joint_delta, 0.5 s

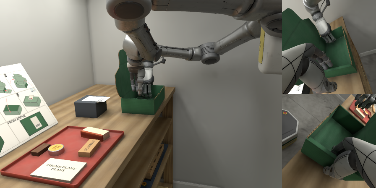R joints 50 35 -40 80 79 -87 -60, 676 -195 881, 4 -21 -98, -18 96 -21, 9, tips 18 45 134, 25 70 134, 6 71 133, -11 70 131. L joints 84 58 -101 120 56 -30 39, 592 78 977, 0 0 -100, -52 86 0, 43, tips 14 -21 134, 25 -80 136, 7 -80 135, -11 -81 132. Torso joints 779. Base. Camera 125 950 1226, 45 -85 -26, -89 -46 -4

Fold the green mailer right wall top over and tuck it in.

R506539589494620460464540t496476500i500517502m500516502r500512500 L500500500499500500500499t500500500i500500500m500500500r500500499 B500500500
